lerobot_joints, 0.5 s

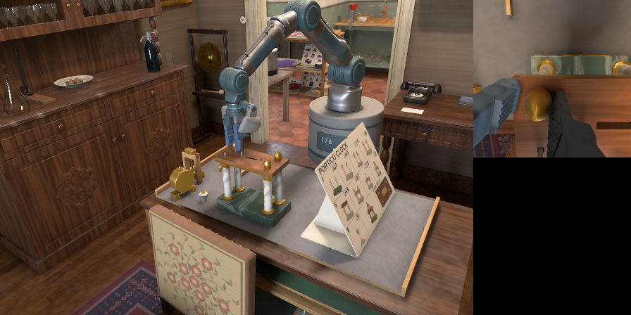R joints 14 44 77 0 58 3, 666 -159 235, 0 0 -100, 30 96 0, 35. Torso joints 299. Base. Camera 1615 543 796, -71 -54 -45, -58 82 -6
{"j1.pos": 14.0, "j2.pos": 44.2, "j3.pos": 77.4, "j4.pos": -0.2, "j5.pos": 58.1, "j6.pos": 3.2, "grip.pos": 39, "t1.pos": 298.6, "forward.pos": 0.0, "left.pos": 0.0, "turn_left.pos": 0.0}

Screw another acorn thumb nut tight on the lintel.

{"j1.pos": 14.8, "j2.pos": 42.5, "j3.pos": 80.5, "j4.pos": 0.0, "j5.pos": 57.0, "j6.pos": -61.9, "grip.pos": 39, "t1.pos": 298.6, "forward.pos": 0.1, "left.pos": -0.1, "turn_left.pos": 0.0}
